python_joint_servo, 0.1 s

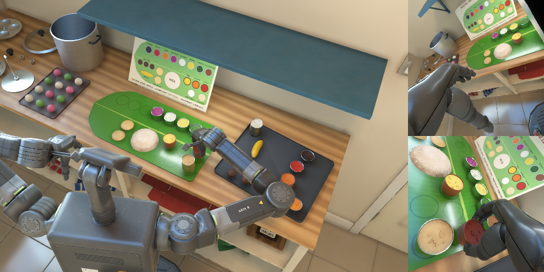R joints 92 64 -79 118 72 -62 29, 501 -220 72, 1 0 -100, 89 46 1, 49, tips 16 14 124, 23 77 125, 6 77 126, -10 43 56, -22 42 51. L joints 153 49 -65 135 126 -107 94, 225 157 324, 0 0 -100, -100 0 0, 96, tips 15 12 123, 21 -106 124, 4 -106 125, -13 -107 122, -28 -104 102. Torso joints 184. Base. Camera -357 -304 1307, 60 5 -80, 11 -99 3
right.servo_j([1.603, 1.121, -1.374, 2.052, 1.252, -1.084, 0.510])
right.gripper.move(0.049)
right.move_thumb(0.016, 0.014, 0.124)
right.move_index(0.023, 0.077, 0.125)
right.move_middle(0.006, 0.077, 0.126)
right.move_ring(-0.010, 0.043, 0.056)
right.move_little(-0.022, 0.042, 0.051)
left.servo_j([2.679, 0.858, -1.136, 2.364, 2.205, -1.863, 1.647])
left.gripper.move(0.096)
left.move_thumb(0.015, 0.012, 0.123)
left.move_index(0.021, -0.106, 0.124)
left.move_middle(0.004, -0.106, 0.125)
left.move_ring(-0.013, -0.107, 0.122)
left.move_little(-0.028, -0.104, 0.102)
torso.move(0.184)
base.move(0.000, 0.000, 0.000)

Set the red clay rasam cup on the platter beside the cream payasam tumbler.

right.servo_j([1.573, 1.099, -1.394, 2.051, 1.217, -1.052, 0.520])
right.gripper.move(0.034)
right.move_thumb(0.015, 0.029, 0.122)
right.move_index(0.023, 0.069, 0.124)
right.move_middle(0.007, 0.069, 0.123)
right.move_little(-0.021, 0.042, 0.051)
left.servo_j([2.677, 0.859, -1.137, 2.366, 2.204, -1.861, 1.647])
